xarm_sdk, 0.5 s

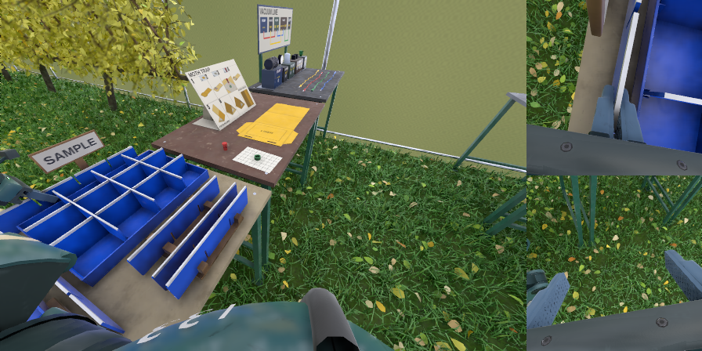R 337 -418 245, 50 58 -65, 87 -37 33, 110. L 309 777 48, 45 -9 -89, -20 -98 0, 4. Base. Camera 111 23 481, 73 20 -65, 27 -96 0
right.set_servo_cartesian([337.4, -417.8, 245.4, 153.0, -43.4, 86.0])
right.set_gripper_position(850)
left.set_servo_cartesian([309.1, 776.8, 47.6, -179.8, -27.4, -11.5])
left.set_gripper_position(30)
base.move(0.0, 0.0, 0.0)

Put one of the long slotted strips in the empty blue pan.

right.set_servo_cartesian([337.5, -417.8, 245.4, 153.1, -43.4, 86.0])
left.set_servo_cartesian([309.9, 777.2, 61.0, -179.9, -27.4, -11.5])
left.set_gripper_position(0)
base.move(0.0, -0.2, 0.0)
